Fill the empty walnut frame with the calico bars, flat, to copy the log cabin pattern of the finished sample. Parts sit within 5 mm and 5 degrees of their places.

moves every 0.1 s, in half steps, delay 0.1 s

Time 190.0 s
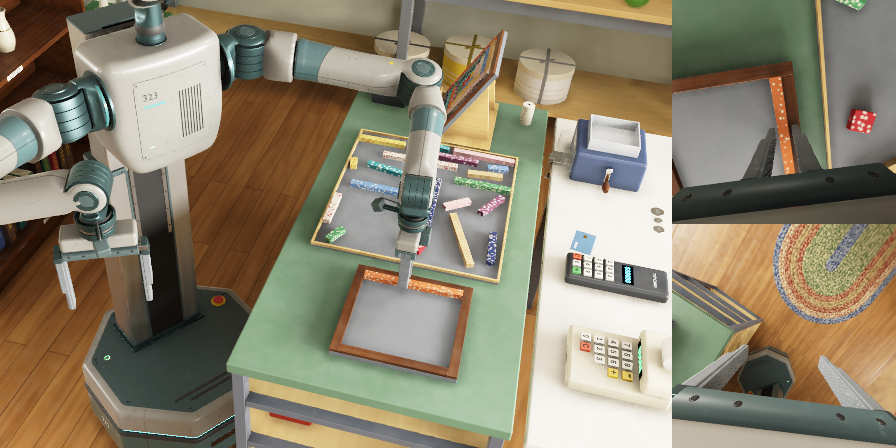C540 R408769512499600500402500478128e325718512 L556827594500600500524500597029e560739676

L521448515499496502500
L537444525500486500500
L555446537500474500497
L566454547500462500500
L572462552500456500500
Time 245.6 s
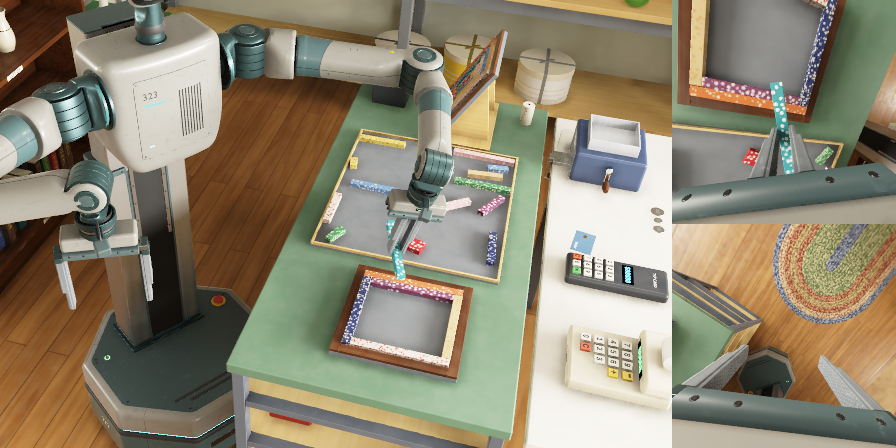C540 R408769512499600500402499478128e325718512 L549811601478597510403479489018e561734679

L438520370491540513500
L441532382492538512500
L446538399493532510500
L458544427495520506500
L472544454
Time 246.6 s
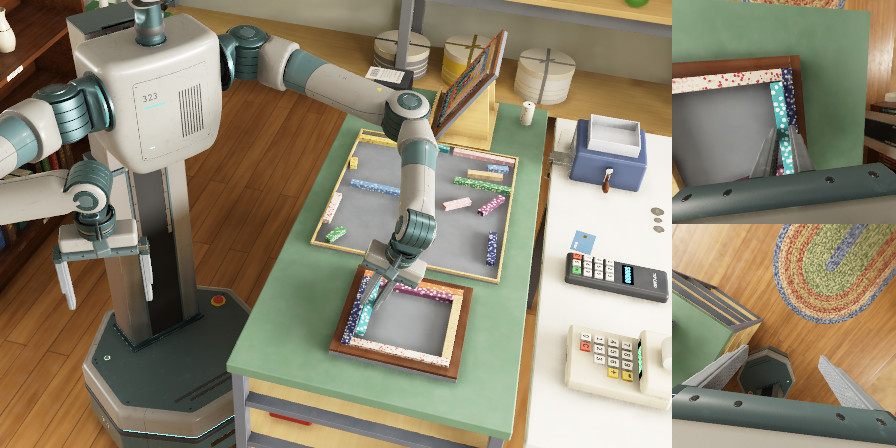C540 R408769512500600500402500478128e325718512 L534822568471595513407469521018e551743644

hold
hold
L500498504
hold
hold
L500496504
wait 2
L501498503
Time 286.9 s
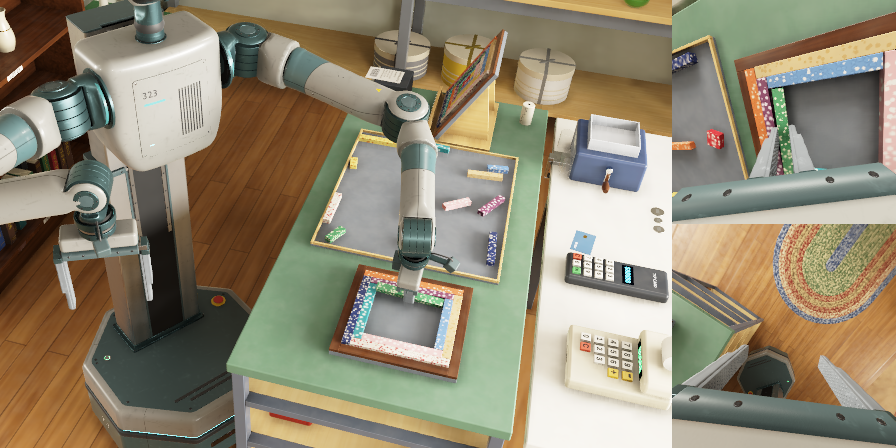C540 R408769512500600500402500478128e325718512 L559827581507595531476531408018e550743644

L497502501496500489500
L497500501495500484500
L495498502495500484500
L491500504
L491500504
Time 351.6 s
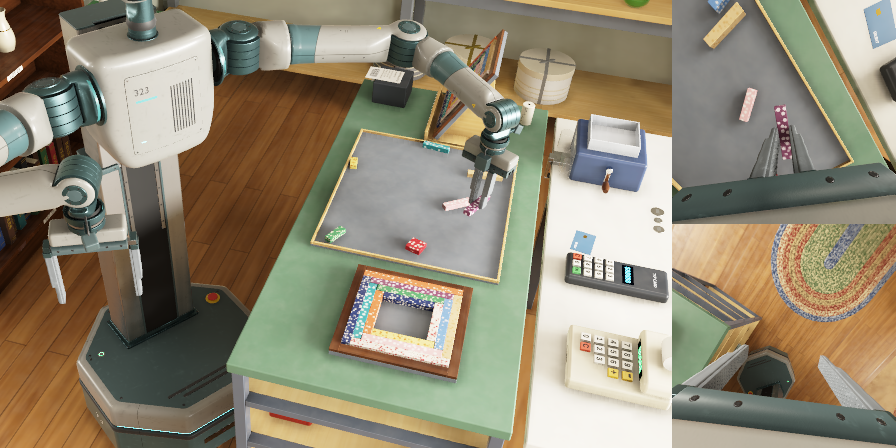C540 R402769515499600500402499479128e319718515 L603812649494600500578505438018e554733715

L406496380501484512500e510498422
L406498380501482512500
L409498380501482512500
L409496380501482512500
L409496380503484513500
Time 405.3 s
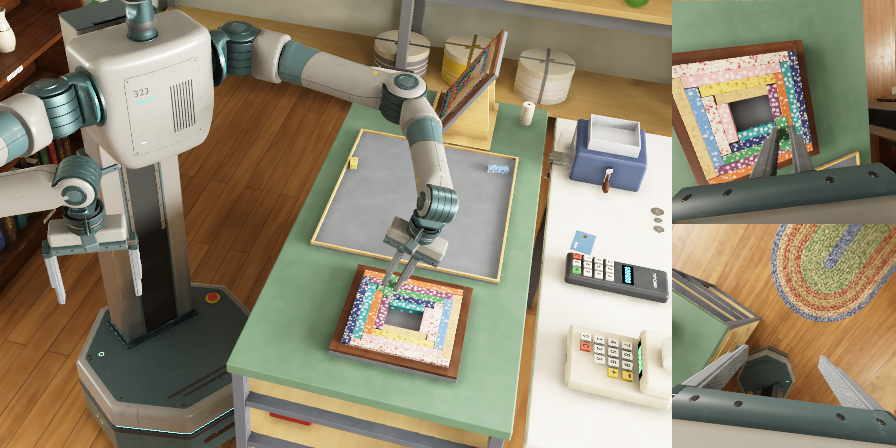C540 R402769515499600500402499479128e319718515 L546815573471596508408470527018e549736654

L507550452
L504536479
L503520495
hold
L501502503
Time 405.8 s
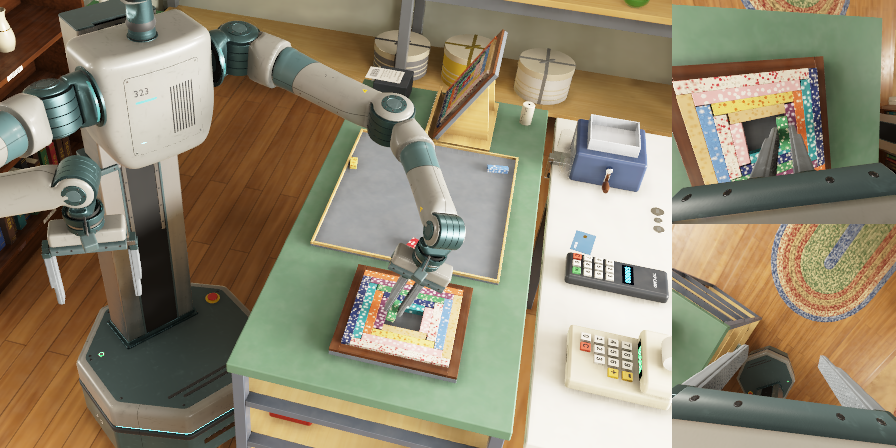C540 R402769515500600500402500478128e319718515 L548822564470595507408469523018e542742640

hold
hold
L499504502
L498508504500502500500
L498516504
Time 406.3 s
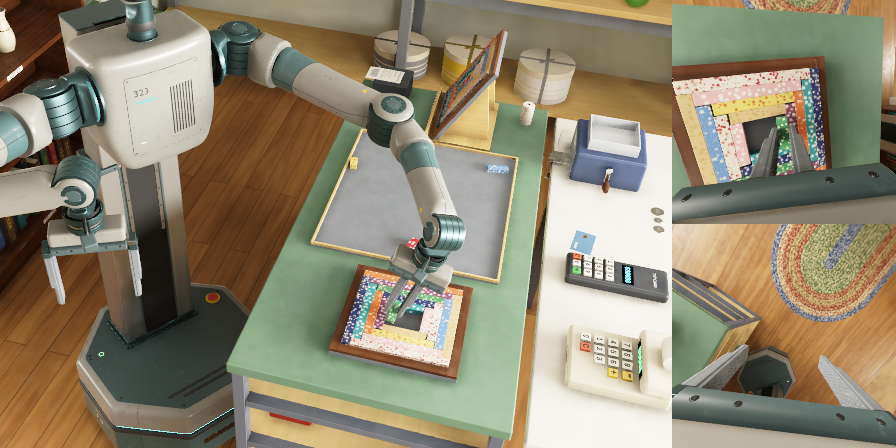C540 R402769515500600500402500479128e319718515 L548823564470595508408469523018e542743640

L501522503
L501522503
L499518502
L498512504
hold
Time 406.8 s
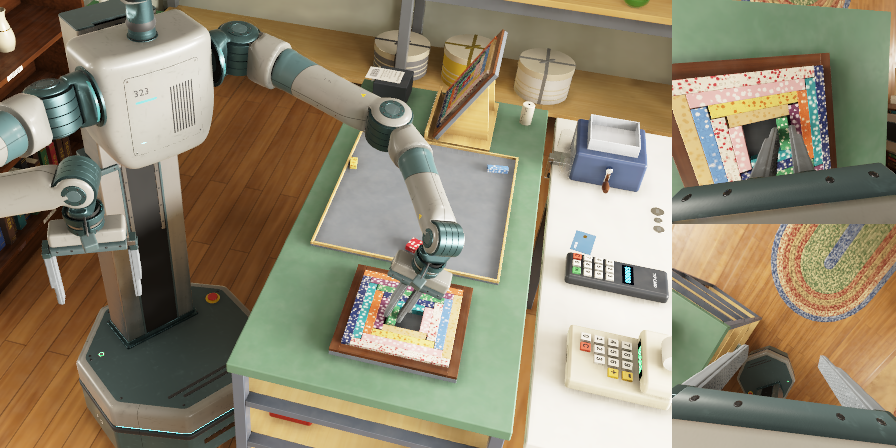C540 R402769515500600500402500479128e319718515 L548827564470595508408469523018e541745638

hold
hold
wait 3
L499498506
hold
hold
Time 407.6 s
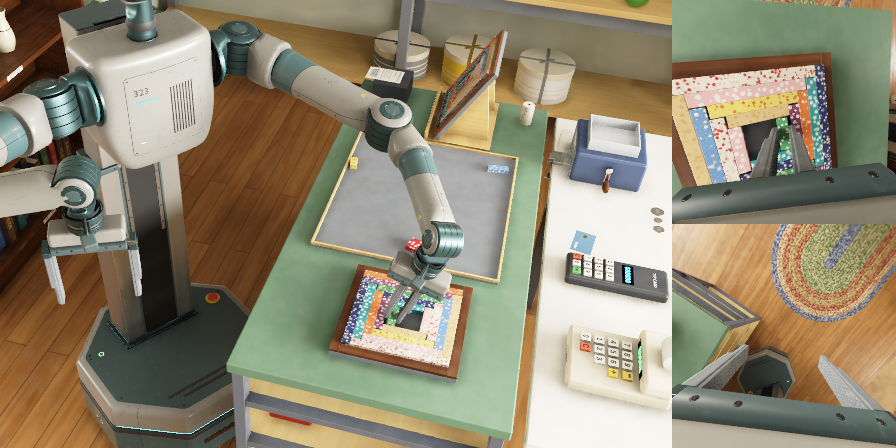C540 R402769515500600500402500479128e319718515 L548828564470595508408469523018e541745639

hold
hold
L499498502500500500511
hold
hold
hold
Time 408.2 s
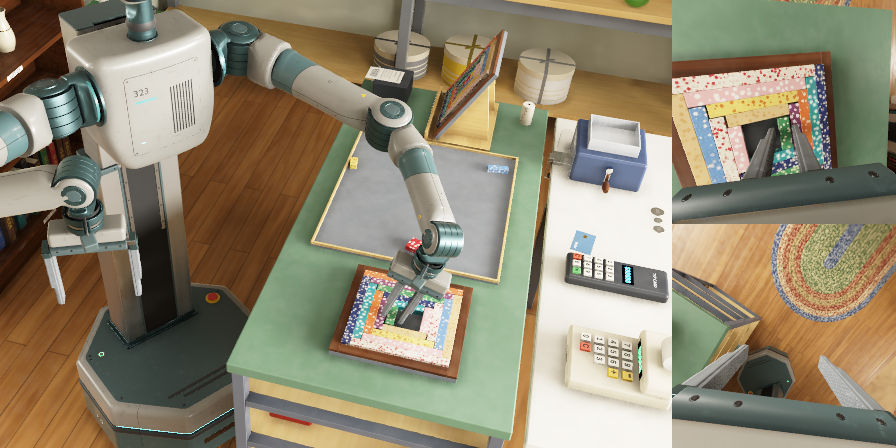C540 R402769515500600500402500479128e319718515 L548828565470595508408469523029e541745639

L498498504
L490494506
L484492510
L484492510
hold
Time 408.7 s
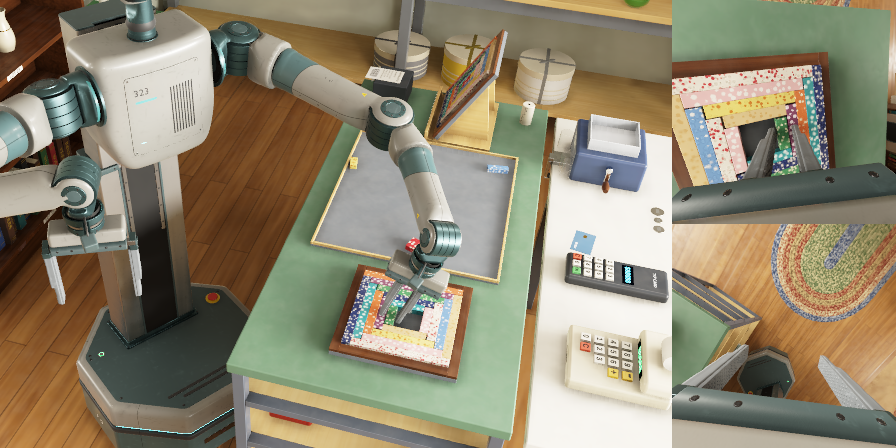C540 R402769515500600500402500479128e319718515 L546827565470595508408469523029e541745640

L501496503
L508492502
L511472510
L509448527500498500500
L509430558501492498500
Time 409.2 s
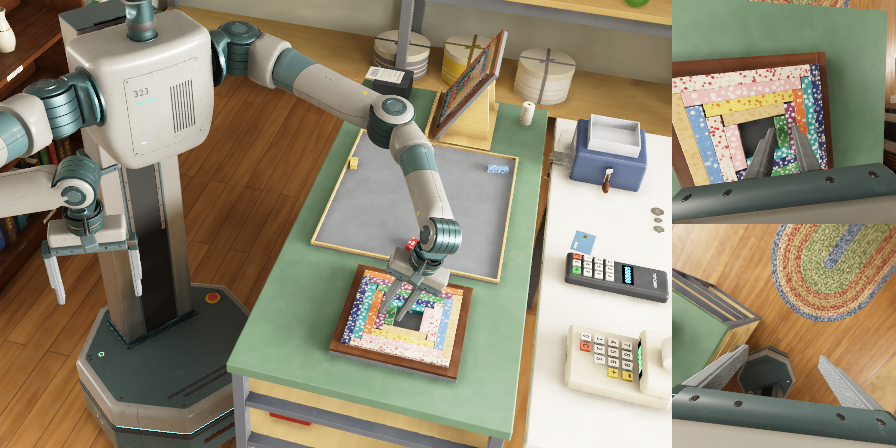C540 R402769515500600500402500479128e319718515 L547825566470595508408469523029e542744641

L508426589505484496500
L514436617505474494500e556452625
L517450634508466493500e551456634
L521468643509460491500
L524482647511458492500
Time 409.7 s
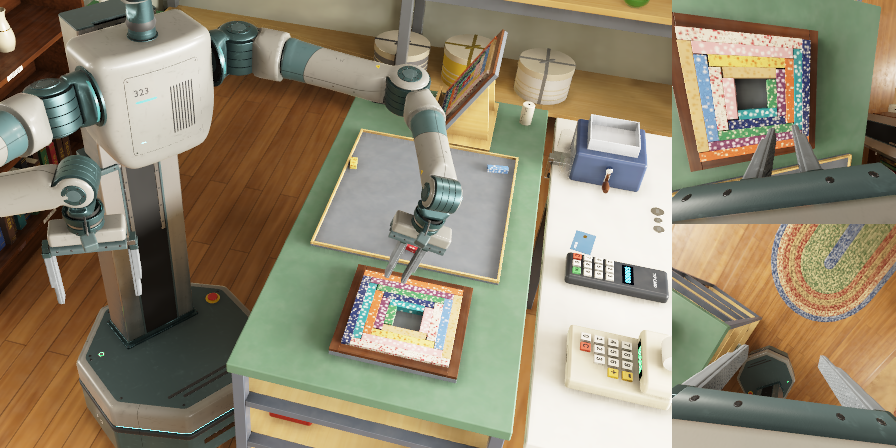C540 R402769515500600500402500479128e319718515 L549813585473596506404473509029e552735661

L530492648509458491500
L533496647509458491500
L538498645509458491500
L541498644509458491500
L546500643509458491500
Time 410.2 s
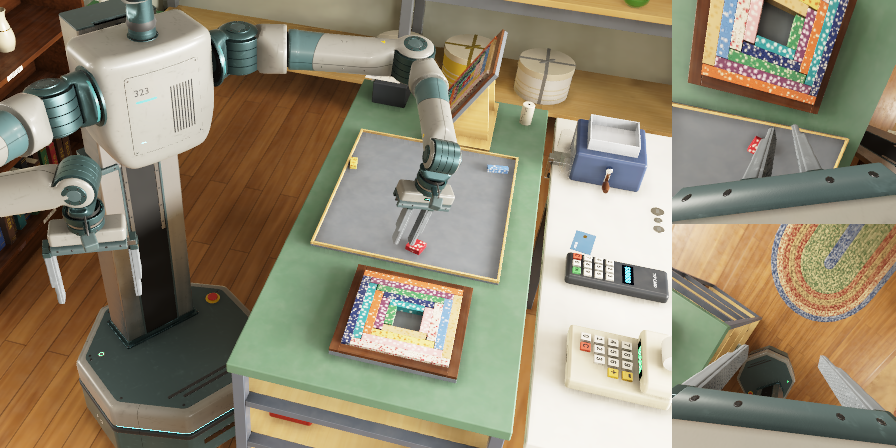C540 R402769515500600500402500479128e319718515 L555811614478597505404480478029e556731691

L552500641509458491500
L555500638507458490500e482492619
L561498636506458492500e478490614
L564498635505458491500
L567498633505458491500
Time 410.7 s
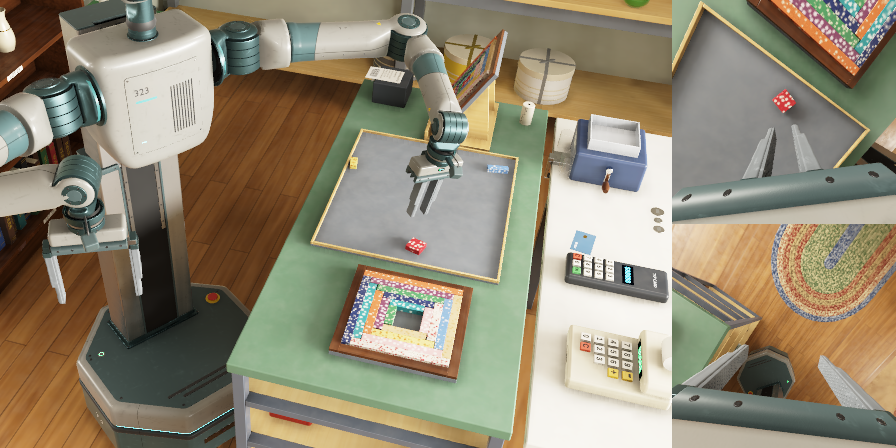C540 R402768515500600500402500479128e319718515 L566811642483598504414487450029e553730718

L572498631505458491500
L577498627505458491500
L581498624505458491500
L584498621505458491500
L588498619505458491500
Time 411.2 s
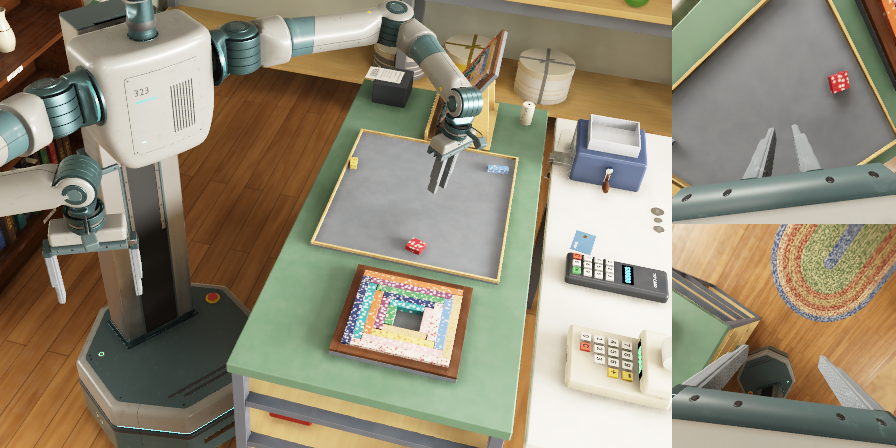C540 R402768515499600500402500479128e319718515 L581812668488599502432493427029e546730738

L592498619505458491500
L597498614503458490500
L599500611503458490500
L600500607503456490500
L604504604501456489500
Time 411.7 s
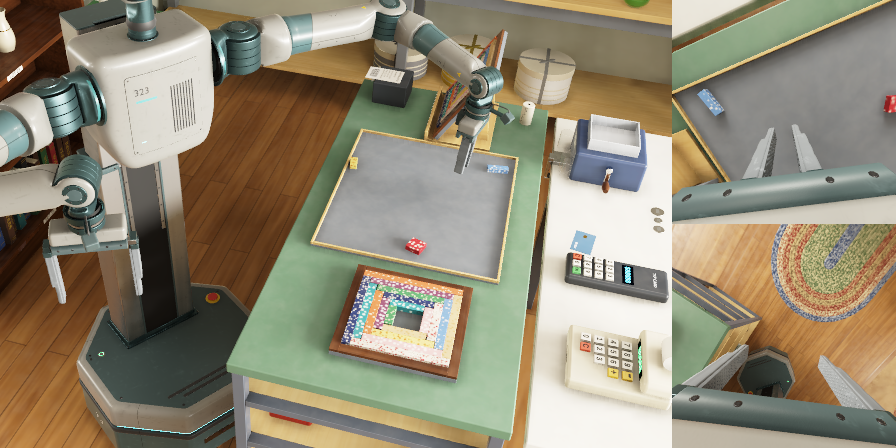C540 R402768515499600500402500479128e319718515 L601812692493600501457498410029e542731746

L607512599501456489500e514502478
L607522595501458489500e521502463
L599534584500462491500e528506449
L587544571500468491500
L564550551501478494500
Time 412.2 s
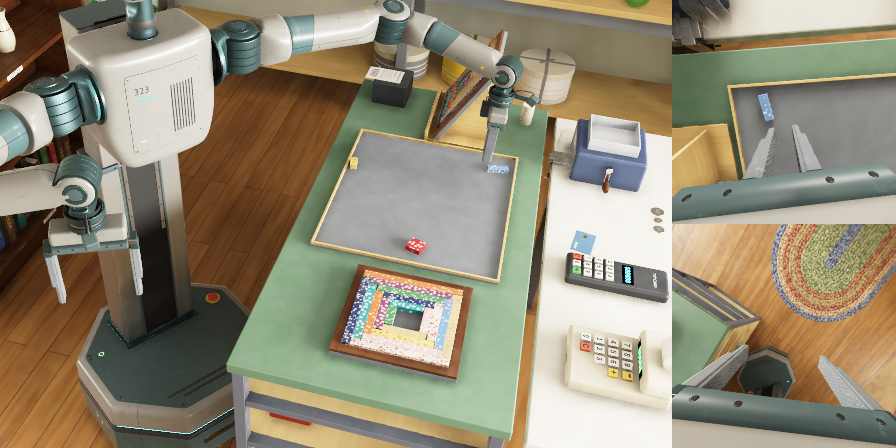C540 R402769515499600500402499479128e319718515 L621816712497600500485499401029e544731742

L543548531
L521534515
hold
hold
hold
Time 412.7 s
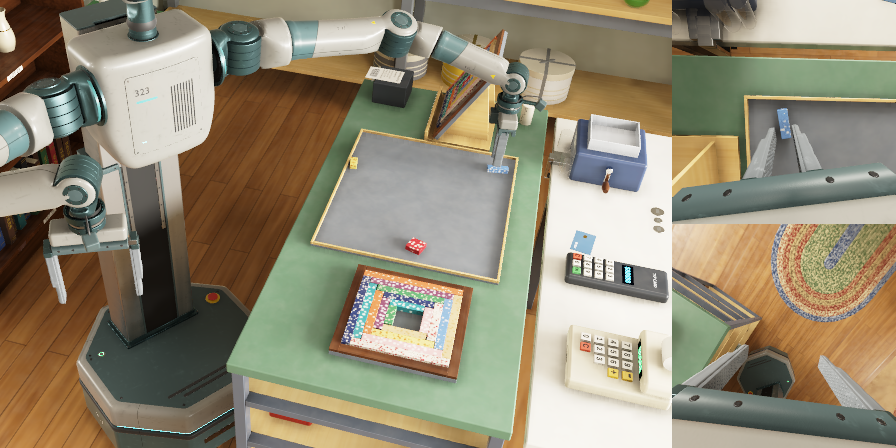C540 R402768515499600500402499479128e319718515 L629824717499600500492500400029e548735733

hold
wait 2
L496496498
L496496495
hold
L496496495
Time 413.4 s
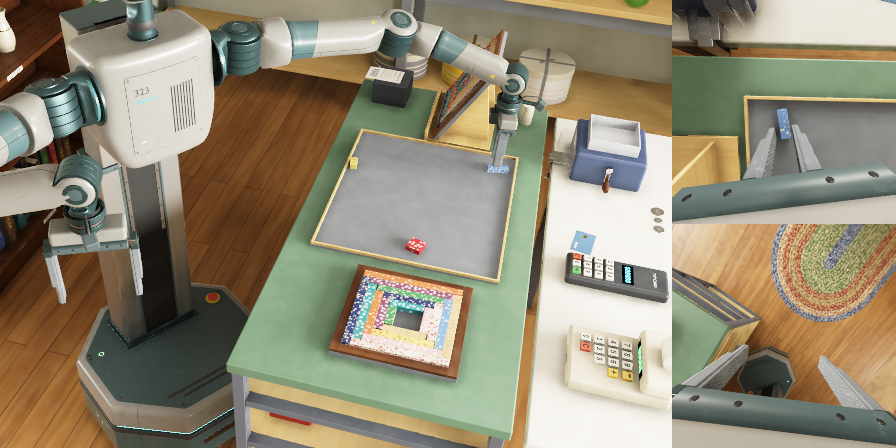C540 R402768515499600500402499479128e319718515 L629824717500600500492500400029e548735734

hold
hold
hold
L497512501
L497526501
L497534501
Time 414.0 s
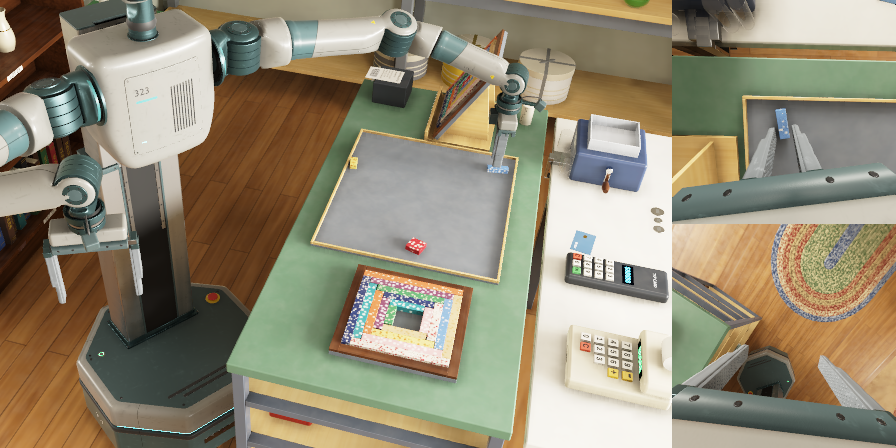C540 R402768515499600500402499479128e319718515 L629824717500600500492500400029e548735733

L497530501
L497518501
hold
hold
hold
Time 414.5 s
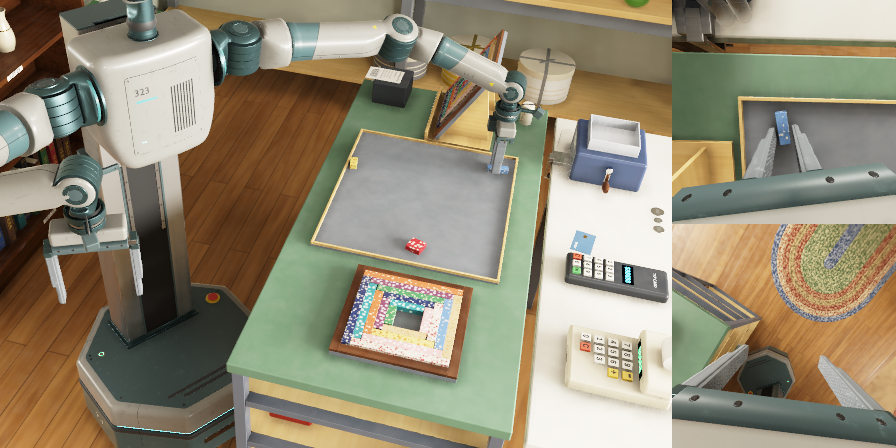C540 R402768515499600500402499479128e319718515 L629830717500600500492500400029e549737732

L497498501501500498471
hold
hold
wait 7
L497482501
L496464500
